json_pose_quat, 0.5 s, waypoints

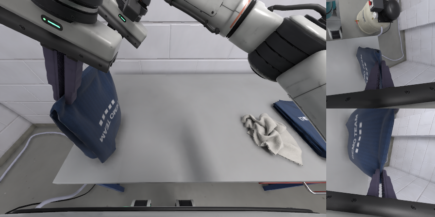R 506 203 1132, 0 71 -71, 0 71 71, 7. L 323 206 1135, -1 55 -84, -1 84 55, 7. Base. Head 0 48. Camera 149 0 1288, 67 0 -74, 0 -100 0
{"right": {"position": [0.506, 0.203, 1.132], "rotation": [0.001, 0.002, 0.924, 0.382], "gripper": 0.007}, "left": {"position": [0.323, 0.206, 1.135], "rotation": [0.002, 0.004, -0.958, -0.287], "gripper": 0.007}, "base": [0.000, 0.000, 0.000], "head": [-0.001, 0.839]}

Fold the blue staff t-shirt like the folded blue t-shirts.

{"right": {"position": [0.506, 0.146, 1.100], "rotation": [0.001, 0.001, 0.924, 0.382]}, "left": {"position": [0.324, 0.150, 1.103], "rotation": [0.003, 0.005, -0.973, -0.233], "gripper": 0.006}}
